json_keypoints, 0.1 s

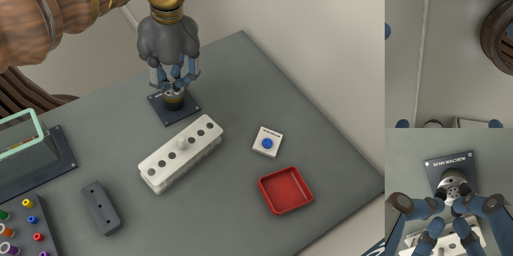R 621 -139 134, -1 0 -100, 92 -39 -1, 23, tips 0 -21 178, 21 0 179, 0 21 179, -21 0 179. L 467 357 110, 0 0 -100, 0 -100 0, 195, tips 0 110 179, 110 0 179, 0 -110 179, -110 0 179. Base. Camera 688 -595 688, -1 50 -86, 100 6 2
{"right": {"points": [622.2, -139.5, 253.6, 601.7, -131.1, 133.7, 641.1, -147.9, 133.4], "thumb": [0.0, -21.3, 178.5], "index": [21.0, 0.0, 178.8], "middle": [0.1, 21.1, 178.7], "ring": [-21.1, -0.1, 178.8]}, "left": {"points": [467.5, 357.3, 229.7, 467.4, 249.0, 110.1, 467.4, 464.4, 109.2], "thumb": [0.0, 109.8, 178.8], "index": [109.8, 0.0, 178.8], "middle": [0.0, -109.8, 178.8], "ring": [-109.8, 0.0, 178.8]}, "base": [0.0, 0.0, 0.000]}

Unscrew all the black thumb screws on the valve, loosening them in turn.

{"right": {"points": [630.4, -140.5, 253.9, 616.2, -124.6, 133.9, 644.7, -156.4, 133.9], "thumb": [0.0, -21.4, 178.5], "index": [21.2, 0.1, 178.7], "middle": [0.1, 20.9, 178.7], "ring": [-21.2, 0.0, 178.8]}, "left": {"points": [467.3, 357.4, 229.4, 467.4, 249.2, 109.8, 467.4, 464.6, 109.0]}}
